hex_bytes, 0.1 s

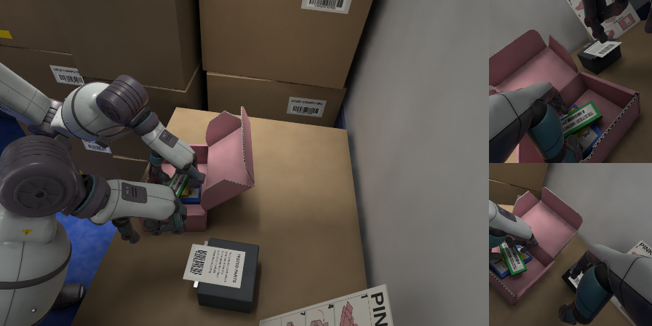R -143 534 300, -1 100 0, 97 1 24, 41, tips 21 16 153, 21 100 155, 9 55 93. L -139 635 501, 1 100 -1, -96 1 26, 31, tips 24 -22 135, 24 -93 137, 9 -54 89. Base. Camera 1415, 4 74 67, 100 -5 0

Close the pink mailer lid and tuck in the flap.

800800800800800800A75800800800800800800800800800800800800800800800BDB8008008008008008008007F780E800800800
